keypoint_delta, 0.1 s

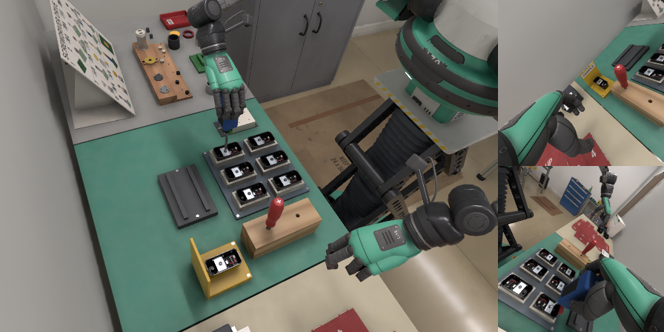R 21 590 612, 5 99 -9, 49 -10 -87, 36, tips 15 19 124, 22 70 125, 4 70 125, -12 68 122, -27 67 109. L 257 579 234, 0 100 3, 98 0 20, 54, tips 15 -12 124, 23 -81 125, 6 -81 126, -10 -40 66, -21 -40 59. Base. Camera 1584, 9 80 59, 99 -11 0

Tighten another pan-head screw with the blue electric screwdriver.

R501505500507498487492501513t504544483i499477492m499488496r501493498l500500500 L499501500505499501497499499t500501500i500500500l500500500 B500500500
